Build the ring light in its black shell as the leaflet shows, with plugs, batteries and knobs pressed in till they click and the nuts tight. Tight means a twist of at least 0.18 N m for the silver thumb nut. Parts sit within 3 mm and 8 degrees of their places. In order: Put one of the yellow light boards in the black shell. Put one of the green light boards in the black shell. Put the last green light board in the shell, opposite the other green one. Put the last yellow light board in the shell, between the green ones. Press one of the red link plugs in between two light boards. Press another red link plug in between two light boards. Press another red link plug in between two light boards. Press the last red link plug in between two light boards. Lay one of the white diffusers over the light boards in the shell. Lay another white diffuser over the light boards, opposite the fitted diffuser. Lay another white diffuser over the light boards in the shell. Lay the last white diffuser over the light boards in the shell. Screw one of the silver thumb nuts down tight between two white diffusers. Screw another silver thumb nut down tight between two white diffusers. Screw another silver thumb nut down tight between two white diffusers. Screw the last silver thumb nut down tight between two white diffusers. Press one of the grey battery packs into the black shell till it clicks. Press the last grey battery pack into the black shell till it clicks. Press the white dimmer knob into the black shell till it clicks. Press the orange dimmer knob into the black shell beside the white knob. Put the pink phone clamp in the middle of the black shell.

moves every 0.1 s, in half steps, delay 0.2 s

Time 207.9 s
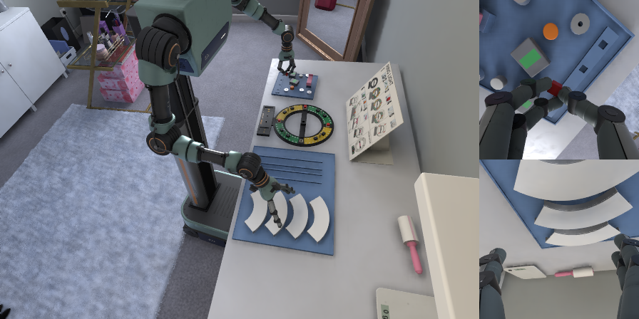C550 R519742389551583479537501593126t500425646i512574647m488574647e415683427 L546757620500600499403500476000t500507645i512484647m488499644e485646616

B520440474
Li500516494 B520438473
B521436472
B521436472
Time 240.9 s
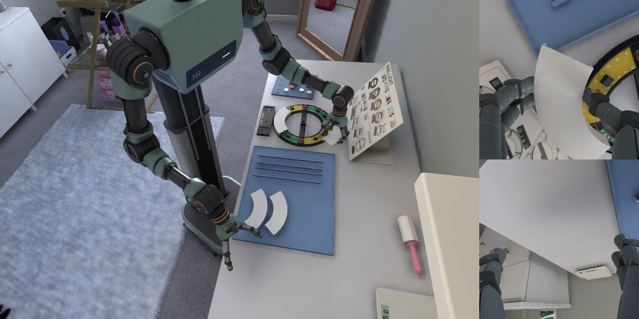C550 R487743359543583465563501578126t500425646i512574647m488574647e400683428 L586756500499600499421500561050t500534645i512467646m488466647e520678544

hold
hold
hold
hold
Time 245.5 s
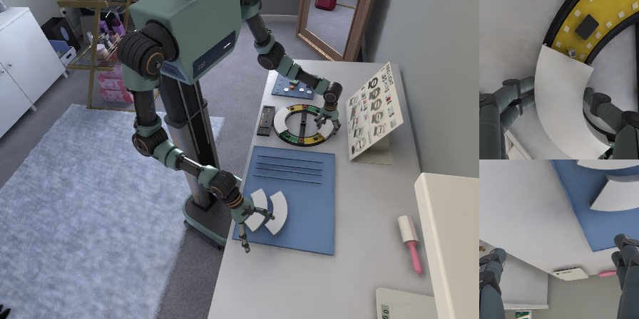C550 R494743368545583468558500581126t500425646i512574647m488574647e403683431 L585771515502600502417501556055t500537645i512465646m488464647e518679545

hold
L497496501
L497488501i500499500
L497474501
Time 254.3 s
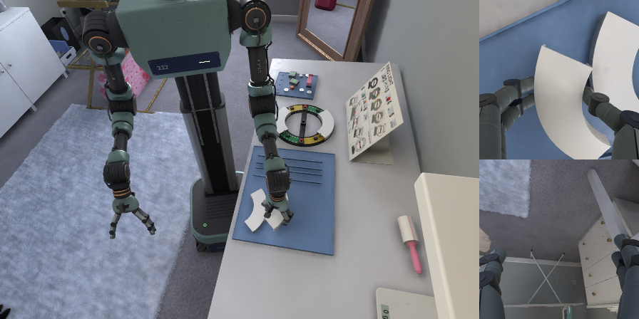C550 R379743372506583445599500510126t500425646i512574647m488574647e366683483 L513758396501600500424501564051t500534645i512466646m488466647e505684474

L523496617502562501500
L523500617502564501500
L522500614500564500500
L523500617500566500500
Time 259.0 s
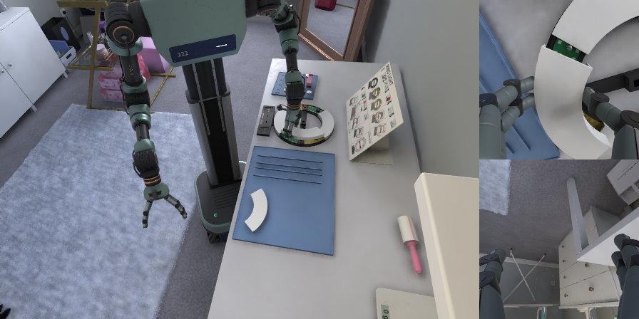C550 R407743385514583446597500525126t500425646i512574647m488574647e378683492 L541760507502600498557501582051t500534645i512466646m488466647e535655572

hold
hold
hold
L499498502
L499498502
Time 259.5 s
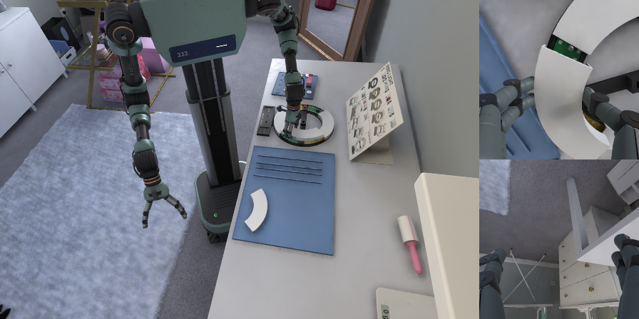C550 R407743384514583447597500525126t500425646i512574647m488574647e378683492 L541761507502600498557501582051t500534645i512466646m488466647e535655572

L501498503
hold
L499498502
hold
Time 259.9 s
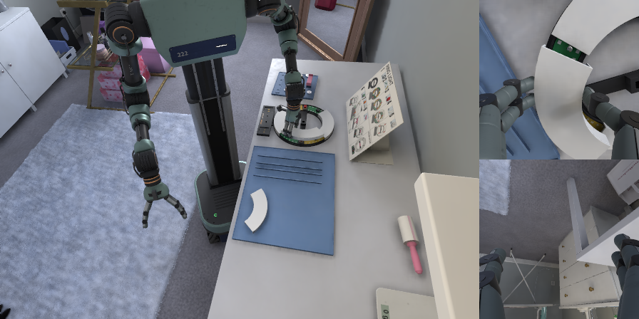C550 R407743384514583447597500525126t500425646i512574647m488574647e378683492 L542761507502600498557501582051t500534645i512466646m488466647e535655572

hold
L499500502
L499504502499498497500
L499508502
L500508500
L500510500
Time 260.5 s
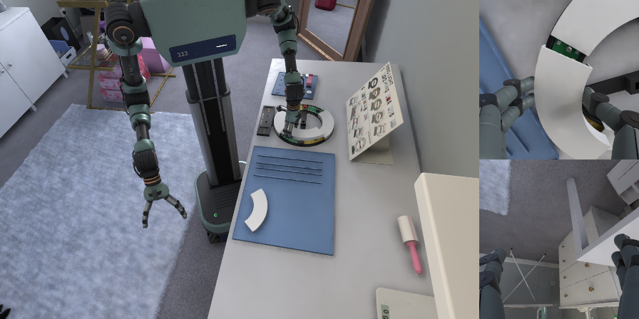C550 R407743384514583447597500525126t500425646i512574647m488574647e378683492 L541762508503600498557500582051t500534645i512466646m488466647e534655572

L500510500
L500510500
L500510500
L500510500
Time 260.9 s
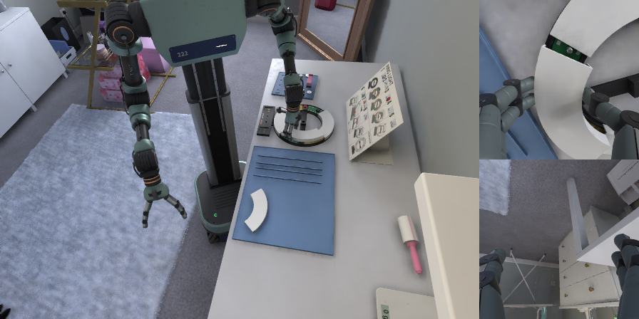C550 R407743384514583447597500525126t500425646i512574647m488574647e378683492 L542764507503600498557500582051t500534645i512466646m488466647e532657571

L499510502
L499510502
L498510499
L500510500
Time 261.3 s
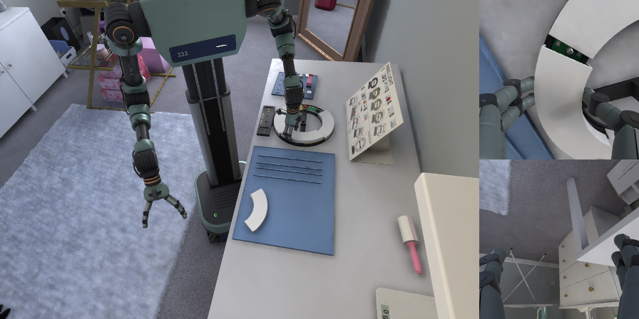C550 R407743384514583447597500525126t500425646i512574647m488574647e378683492 L542767508503600497557501582051t500534645i512466646m488466647e531659570

L500510500
L500510500
L500510500
L499508502
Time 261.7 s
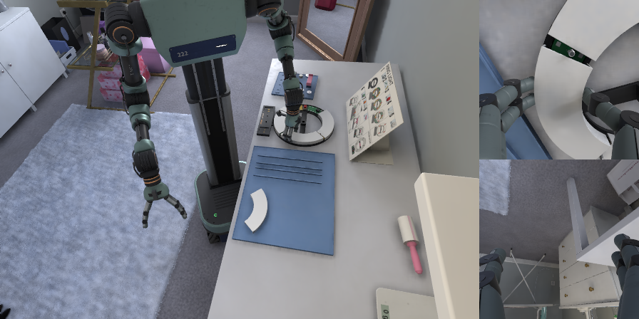C550 R407743384514583447597500525126t500425646i512574647m488574647e378683492 L542769507503600498557500582051t500534645i512466646m488466647e529660569

hold
L499500502
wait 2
Lt500487497i500510499m500510498
Lt500498500i500502500m500502500
Lt500501500i500499500m500499500
Lt500502500i500498500m500498500
L499500502t500503500i500496500m500496500
Lt500504500i500496500m500496500
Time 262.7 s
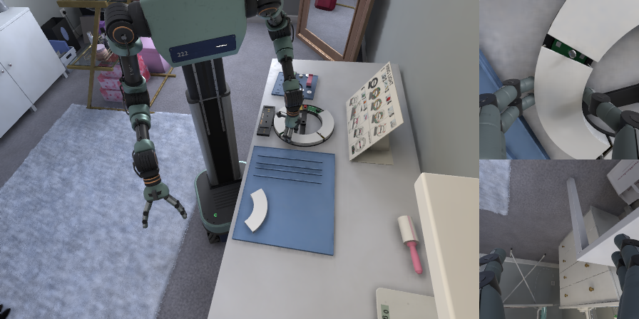C550 R407743384514583447597500525126t500425646i512574647m488574647e378683492 L542770507503600497557500582055t500536645i512465647m488464647e529661569

Lt500504500
hold
L500496500
L500490500
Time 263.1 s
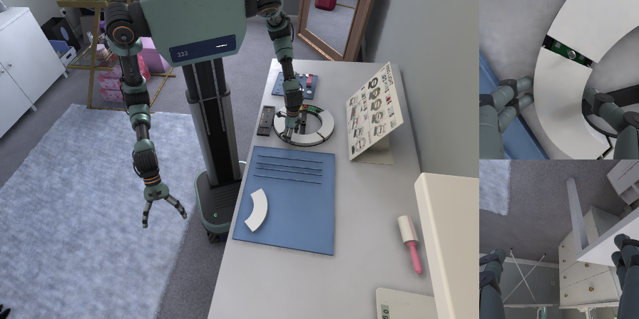C550 R407743384514583446597500525126t500425646i512574647m488574647e378683492 L542770508503600497557500582062t500540645i512461646m488460647e529661569

L498476499
L497458496499498502500
L497446480499484502500
L494450447500458500500
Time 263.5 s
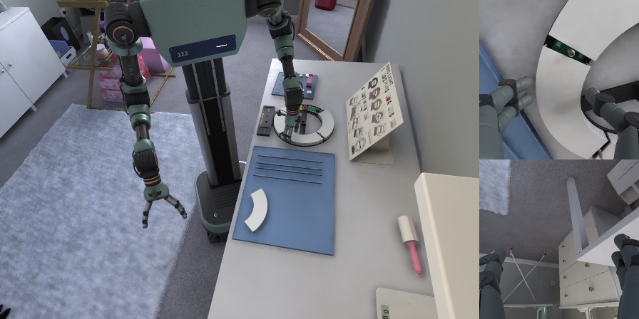C550 R407743384514583446597500525126t500425646i512574647m488574647e378683492 L541765507503600497556501583063t500541645i512461646m488460647e531658571

L489464415502434501500
L485480392502416501500
L485494385502410501500
L484500382499410502500
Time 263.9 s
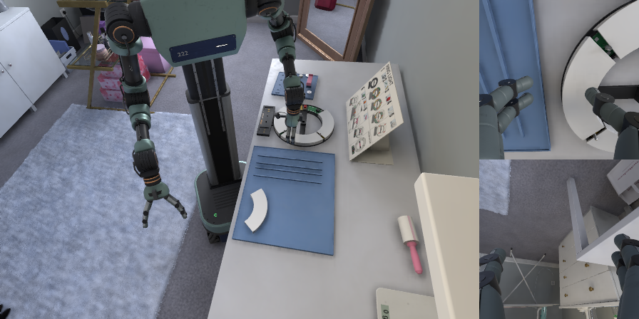C550 R407743385514583446597500525126t500425646i512574647m488574647e378683492 L540758491503600499515501599063t500541645i512461646m488460647e529666563

L486500383499412502500
L486498386499414502500
L486498388499416502500
L486498388499418502500
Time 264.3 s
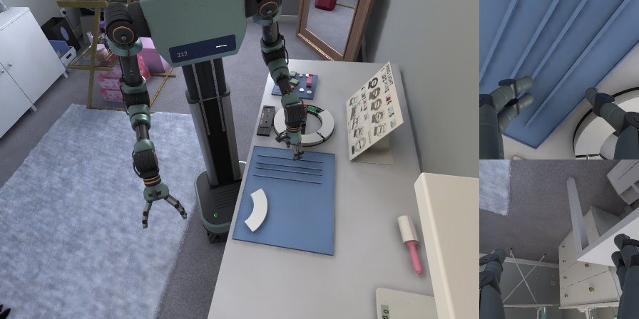C550 R407743384514583447597500525126t500425646i512574647m488574647e378683492 L536758465502600500450500587063t500541645i512461646m488460647e519680541

L485498392497424501500
L487498407497436501500
L490498426497448501500
L493498453500466500500
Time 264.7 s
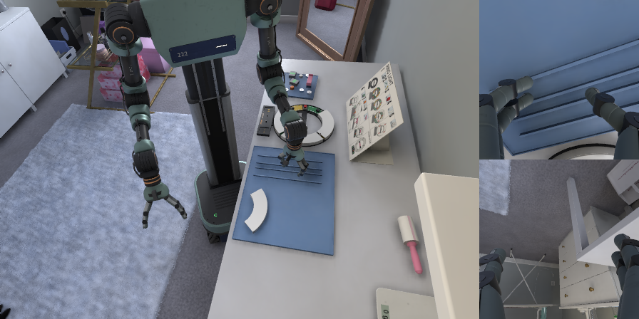C550 R407743384514583447597500525126t500425646i512574647m488574647e378683492 L534758445500600500415500552063t500541645i512461646m488460647e514685523

L496498470500478500500
hold
L501498498
L501498503
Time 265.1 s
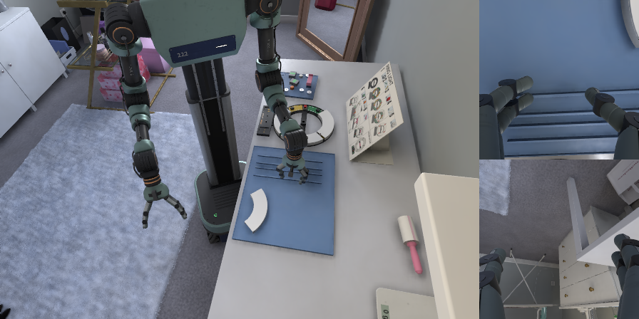C550 R407743384514583447597500525126t500425646i512574647m488574647e378683492 L532758435500600501405500530063t500541645i512461646m488460647e513685510

hold
B501499497
B505495486
B512489469
B519482452
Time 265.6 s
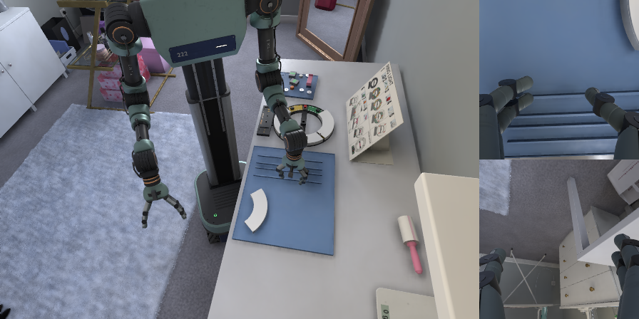C550 R405743384513583446597500523126t500425646i512574647m488574647e377683492 L531758433500600500405500532063t500541645i512461646m488460647e512685509

B524478442
B525476437
L496498498 B524478440
B520482450
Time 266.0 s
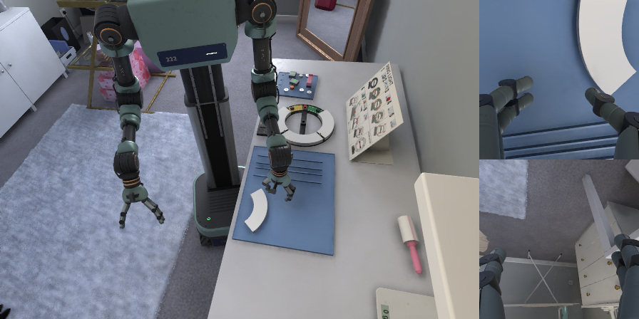C550 R377743382504583445600500507126t500425646i512574647m488574647e368683493 L509758409500600500412500548063t500541645i512461646m488460647e503685487

B514487463
B507493480
hold
hold
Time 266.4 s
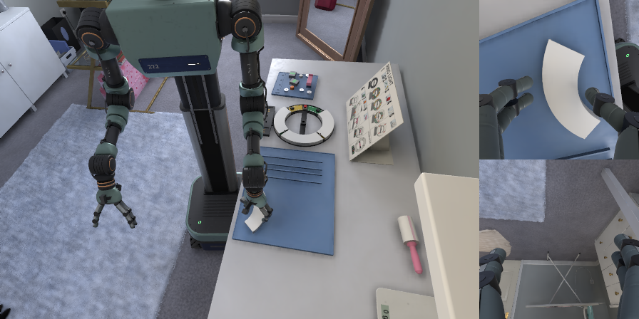C550 R357743383498583445600500496126t500425646i512574647m488574647e361683495 L491758395501600501418500557063t500541645i512461646m488460647e495685474

hold
hold
hold
hold
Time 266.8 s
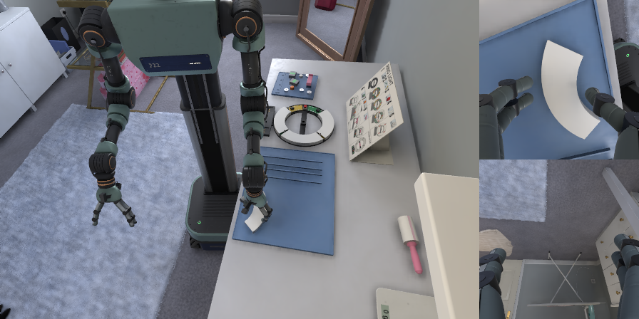C550 R358743384497583445600500496126t500425646i512574647m488574647e361683495 L493758396500600500418500557063t500541645i512461646m488460647e496685474

hold
hold
hold
L502508501t500502500i500498500m500499499
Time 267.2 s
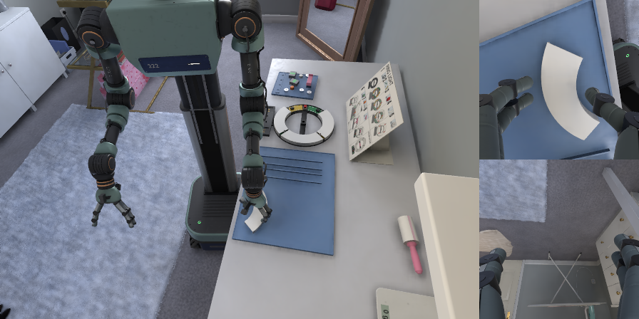C550 R358743383498583445600500496126t500425646i512574647m488574647e361683494 L492758395500600500418500557063t500541645i512461646m488460647e496685474

L500520500m500498499
L498532499i500498500m500498500
L498538499m500499500
L500536500
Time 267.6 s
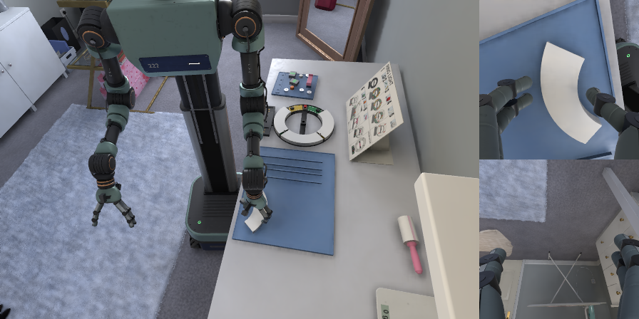C550 R358743383498583445600500496126t500425646i512574647m488574647e361683494 L492762395500600501418500557066t500542645i512459646m488459646e495685472

L501532503
L501524503
L502514501
hold
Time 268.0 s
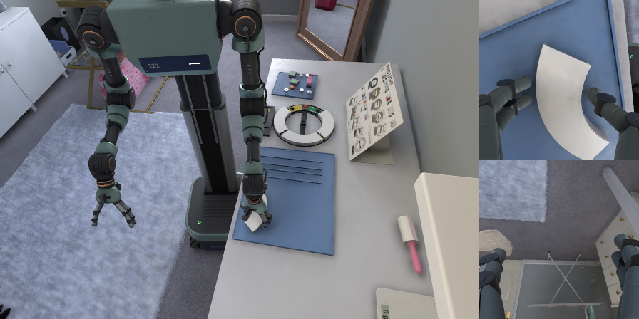C550 R358743383498583445600500496126t500425646i512574647m488574647e361683494 L492769395500600501418500557066t500542645i512459646m488459646e495685470

L499500502500498500500
L499498502
hold
hold
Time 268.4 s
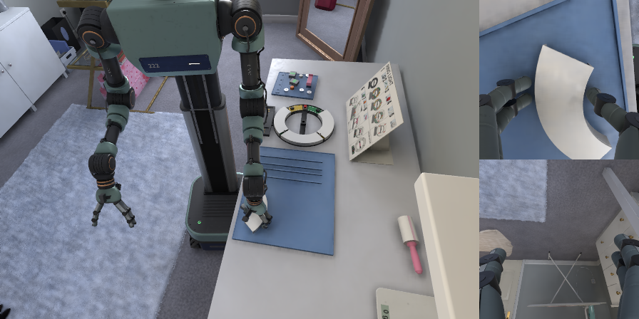C550 R358743383498583445600500496126t500425646i512574647m488574647e361683494 L492770395500600501417500556066t500542645i512459646m488459646e495685470

hold
Lt500495500i500505500m500505500
hold
Lt500495500i500505500m500505500
Lt500495500i500505500m500505500
Lt500495500i500505500m500505500
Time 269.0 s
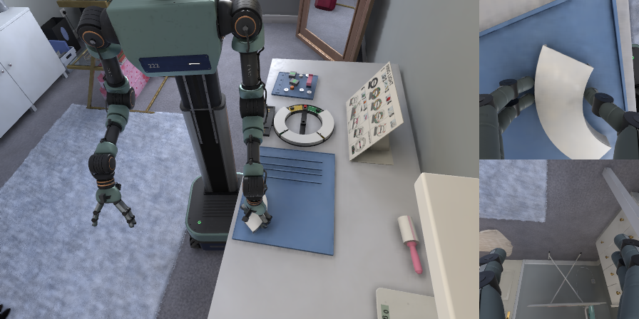C550 R358743383498583445600500496126t500425646i512574647m488574647e361683494 L492770395500600500417500556059t500539645i512463646m488462646e495685470

Lt500495500i500505500m500505500
Li500502500m500503500
Lt500489498i500508499m500508499
Lt500481495i500514497m500514497
Lt500480495i500515497m500515497
Lt500479494i500517496m500517496
hold
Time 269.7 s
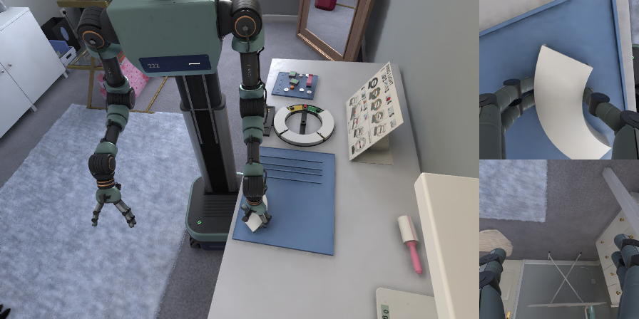C550 R358743383498583445600500496126t500425646i512574647m488574647e361683494 L492770395500600501417500556051t500534645i512466646m488466646e495685470

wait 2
L501494503
L501488503
L502476501
L502458501
L505440498500498500500
L512424495500494500500
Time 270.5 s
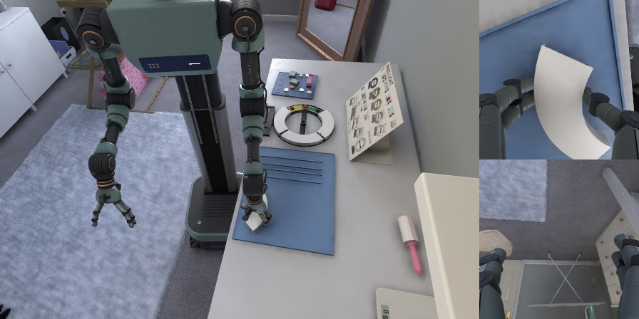C550 R358743383498583445600500496126t500425646i512574647m488574647e361683494 L492766395500600500417500556051t500534645i512467646m488466646e495685471

L532430483500482500500
L561452467500464500500
L575476458500454500500
L568492462501456503500
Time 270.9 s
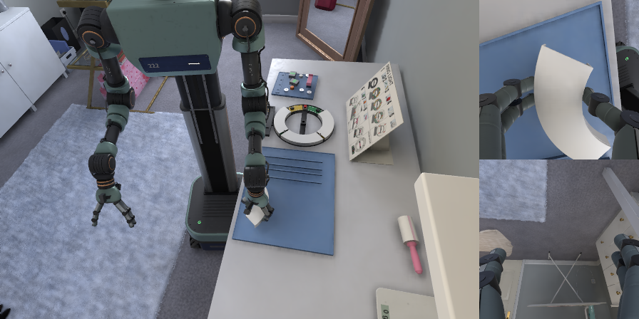C550 R358743383498583445600500496126t500425646i512574647m488574647e361683494 L497752392500600500412500548051t500534645i512467646m488466646e502684470

L555496470500466500500
L537496481500476500500
L519496490500486500500
hold
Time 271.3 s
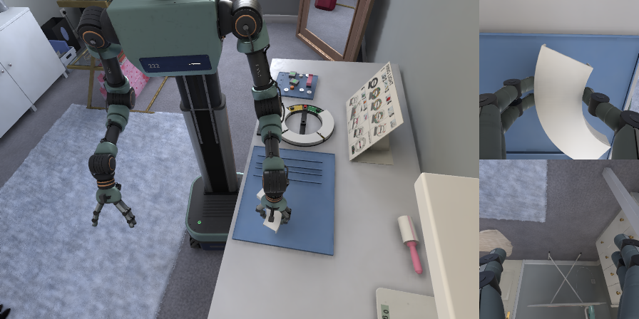C550 R358743383497583445600500496126t500425646i512574647m488574647e361683494 L510751385500600500403500522051t500534645i512467646m488466646e510682464

L502498501
L501498503498500499500
hold
hold
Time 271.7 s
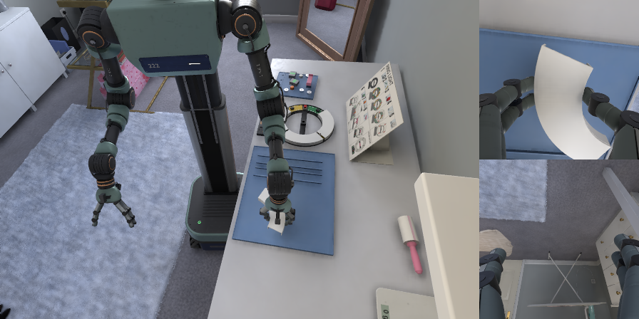C550 R358743383498583445600500496126t500425646i512574647m488574647e361683494 L512750383499600500401499516051t500534645i512467646m488466646e512682462

B500500502
B498501508
B496503517
B494504526
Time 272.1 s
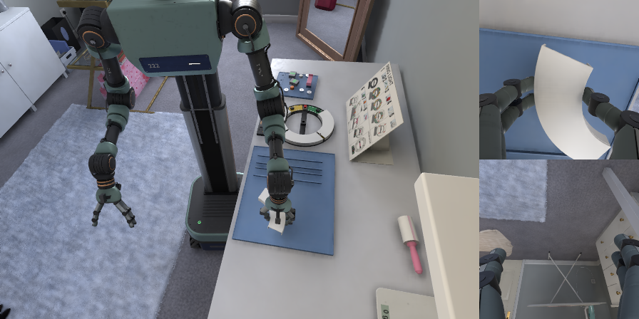C550 R358743383498583445600500496126t500425646i512574647m488574647e362683494 L513750384500600500401500516051t500534645i512467646m488466646e513682464

B493505534
B491507543
B489508550
B487509556
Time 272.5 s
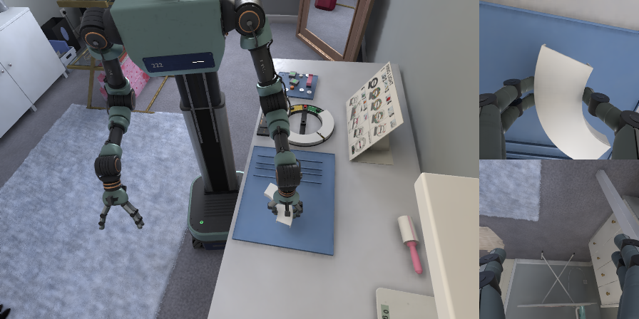C550 R371743379503583445600500505126t500425646i512574647m488574647e365683490 L524750394500600500400500507051t500534645i512467646m488466646e518682475

B485509564
B485510568
B484511574
B483511575
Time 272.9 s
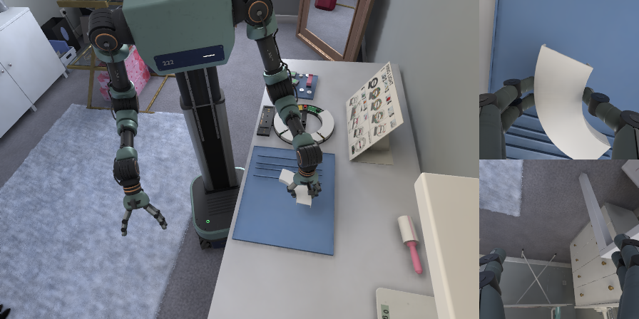C550 R397743375512583446597500522126t500425646i512574647m488574647e371683483 L545751417500600500401500489051t500534645i512467646m488466646e525682497

B482511579
B481512581
B481512583
B481512583
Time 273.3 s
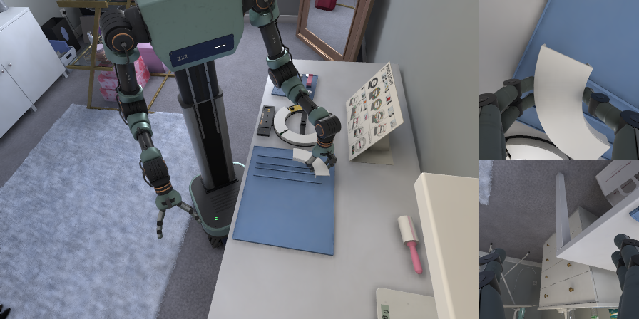C550 R431743377524583451590500544126t500425646i512574647m488574647e382683476 L566751452500600500406500467051t500534645i512467646m488466646e528682525

B482512581
B482511579
B482510576
B483510571
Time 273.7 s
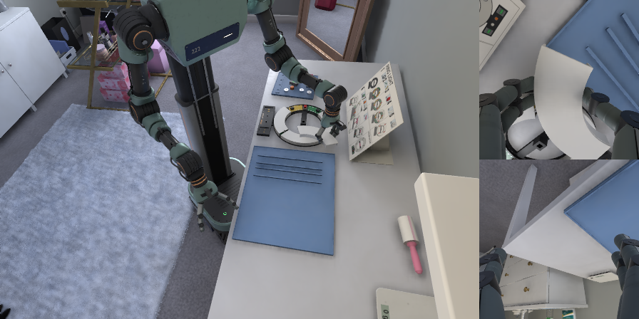C550 R466743388536583458576500565126t500425646i512574647m488574647e394683471 L579751494500600500417500444051t500534645i512467646m488466646e523682555

B485510568
B487508560
B488508554
L499498497 B489507547
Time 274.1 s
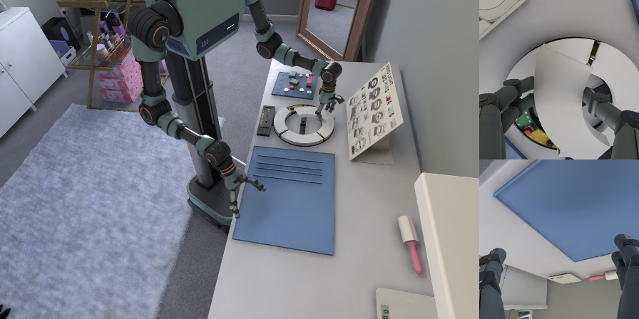C550 R493743404544583466561500580126t500425646i512574647m488574647e404683470 L581750531500600499430500428051t500534645i512467646m488466646e514682578

B491506540
B494505531
B496504523
B498502513
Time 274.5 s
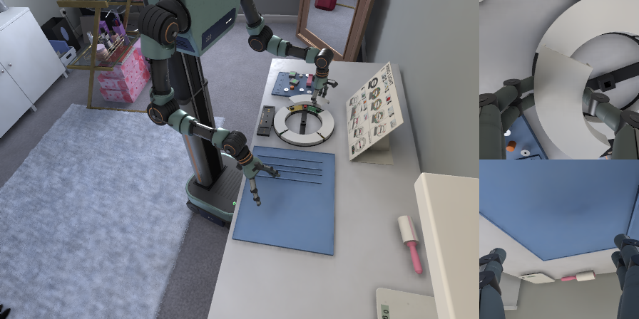C550 R507743417548583473549500587126t500425646i512574647m488574647e411683470 L577750554500600499441500419051t500534645i512467646m488466646e506682591

hold
hold
hold
hold
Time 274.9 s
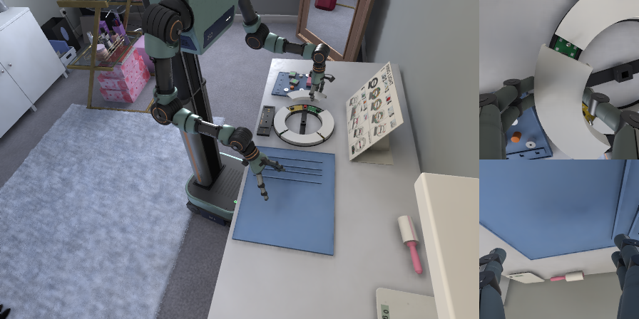C550 R511743420549583474546500589126t500425646i512574647m488574647e412683470 L577751560500600499444500417051t500534645i512467646m488466646e505682593

hold
hold
hold
hold
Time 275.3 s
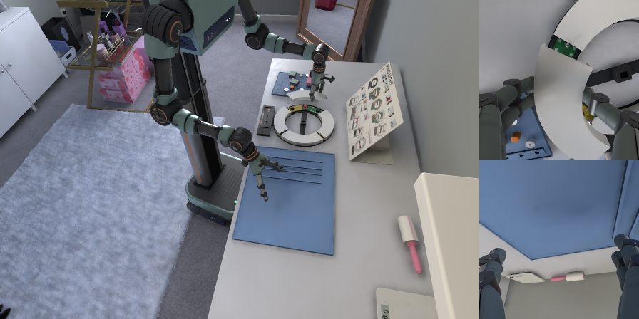C550 R511743420549583474546500589126t500425646i512574647m488574647e412683470 L577750559500600500443500418051t500534645i512467646m488466646e505682593

L499510497502500501500
L499524497504500502500
L498536495503500504500
L499540497
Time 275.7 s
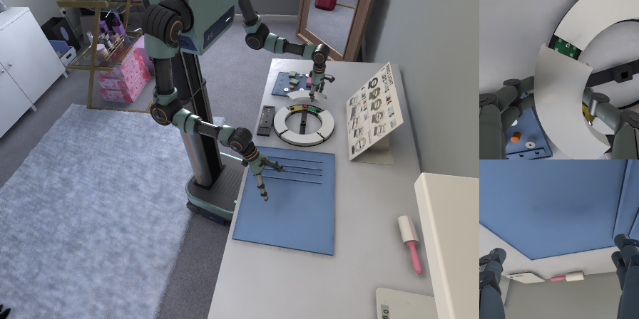C550 R511743420549583474546500589126t500425646i512574647m488574647e412683470 L577751559500600500443500418051t500534645i512467646m488466646e505682592

L498534499502500501500
L498522499
L498510499
hold
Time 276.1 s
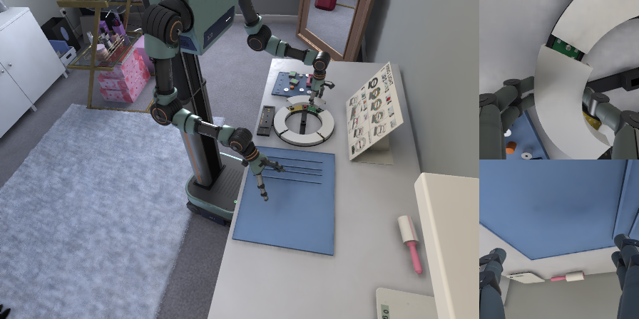C550 R511743420549583474546500589126t500425646i512574647m488574647e412683470 L577760559498600502443500418051t500534645i512467646m488466646e507682588

hold
hold
L499500502500502500500
L499504502
L499506502
